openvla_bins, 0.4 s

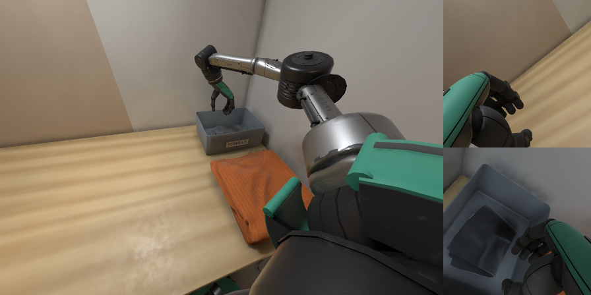R -10 -175 674, -27 72 64, 93 2 37, 37, tips 15 21 124, 21 73 125, 4 73 125, -12 73 121, -28 75 109. L -556 144 198, -20 49 85, 26 86 -44, 31, tips 15 -24 124, 21 -69 125, 4 -69 125, -13 -70 122, -28 -72 109. Base. Head -43 35. Camera 508, 8 -76 -65

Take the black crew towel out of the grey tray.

156 130 147 126 130 132 101 128 128 128 128 128 128 128 128 128 128 128 128 128 128 128 128 128 128 128 128 128 82 128 128 128 128 128 128 128 128 128 128 128 128 128 128 128 128 128 128 128 128
